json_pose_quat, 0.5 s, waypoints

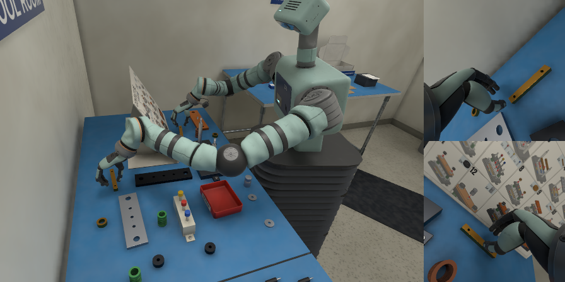R 504 -142 53, 0 0 -100, 99 13 0, 23, tips 12 22 104, 18 57 105, 3 58 105. L 706 249 53, -1 0 -100, -93 -37 1, 24, tips 13 -21 104, 18 -58 105, 4 -57 105. Base. Camera 463 889 619, -9 -84 -53, -100 6 7
{"right": {"position": [0.504, -0.142, 0.053], "rotation": [0.002, -0.658, -0.753, -0.001], "gripper": 0.023, "thumb": [0.012, 0.022, 0.104], "index": [0.018, 0.057, 0.105], "middle": [0.003, 0.058, 0.105]}, "left": {"position": [0.706, 0.249, 0.053], "rotation": [0.003, 0.827, -0.562, -0.004], "gripper": 0.024, "thumb": [0.013, -0.021, 0.104], "index": [0.018, -0.058, 0.105], "middle": [0.004, -0.057, 0.105]}, "base": [0.000, 0.000, 0.000]}

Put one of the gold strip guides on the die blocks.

{"right": {"position": [0.504, -0.144, 0.044], "rotation": [0.000, -0.659, -0.752, 0.000], "gripper": 0.024, "thumb": [0.012, 0.021, 0.104], "index": [0.018, 0.058, 0.105], "middle": [0.003, 0.057, 0.105]}, "left": {"position": [0.722, 0.193, 0.042], "rotation": [0.000, 0.828, -0.561, -0.001], "middle": [0.003, -0.058, 0.105]}}
